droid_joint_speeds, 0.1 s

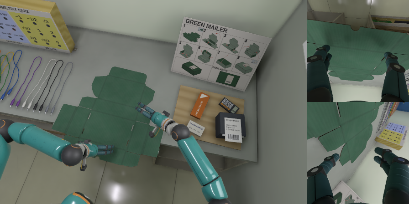R joints 59 63 -47 97 99 -34 -50, 594 -132 938, 46 72 -52, -4 60 80, 86, tips 0 -55 146, 12 48 147, -12 48 147. L joints 77 40 -66 129 52 -101 10, 392 51 884, 37 -3 -93, -4 100 -4, 126, tips 0 75 145, 12 -74 146, -12 -74 146. Torso joints 459. Base. Camera 229 -231 1855, 41 7 -91, 23 -97 3

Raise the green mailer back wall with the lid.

[-0.27, -0.39, 0.39, -0.60, 0.55, 0.19, -0.67, 0.44, 0.000, 0.022, 0.000, 0.000, 0.000, 0.000, 0.000, 0.000, 0.000, 0.03, -0.06, -0.38, -0.11, -0.18, 0.21, 0.18, 0.00, 0.000, 0.000, 0.000, 0.000, 0.000, 0.000, 0.000, 0.000, 0.000, 0.004, 0.000, 0.000, 0.00]
